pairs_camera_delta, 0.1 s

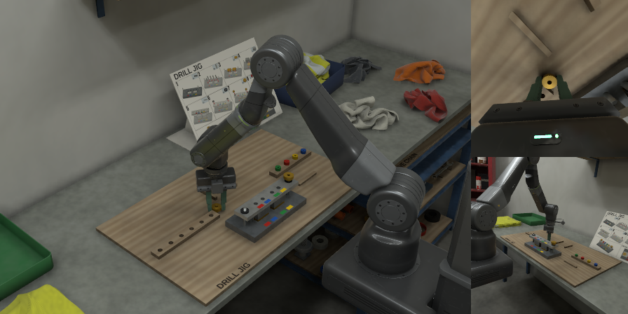R -56 145 1844, 0 84 55, 99 -8 12, 29. Base. Camera 1163, 0 -84 -55

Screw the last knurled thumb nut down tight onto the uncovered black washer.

position x=+0 y=-4 z=-2 rotation rx=+0.0 ry=-0.4 rz=-0.3 grip=-29 | base forward=+0 left=+0 turn_left=+0.0
